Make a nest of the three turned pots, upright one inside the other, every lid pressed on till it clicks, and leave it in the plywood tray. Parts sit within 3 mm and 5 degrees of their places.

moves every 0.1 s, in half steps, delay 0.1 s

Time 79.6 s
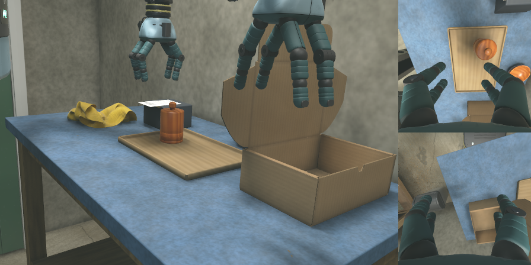C515 R525514366500600500459500591112t519434631i519566631m481566631r481434631e505470293 L476525478500600500583500556067t519541631i519459631m481458631r481541631e402471498

done
